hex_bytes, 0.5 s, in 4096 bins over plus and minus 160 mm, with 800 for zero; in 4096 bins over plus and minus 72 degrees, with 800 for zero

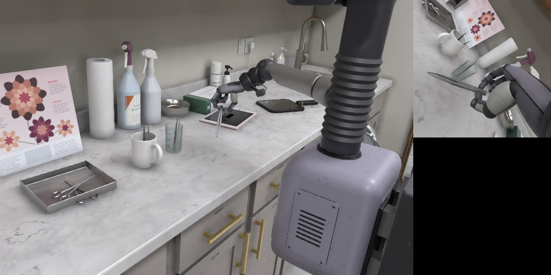R 71 401 1207, -24 97 7, -97 -24 8, 2, tips 15 28 90, 16 47 92, 6 38 52, -9 37 46. Camera 558, 2 38 92, 100 -6 0

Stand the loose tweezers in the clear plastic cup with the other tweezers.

75DBDA64F7AF662657FFF8008008008007F47FA800800800800800800
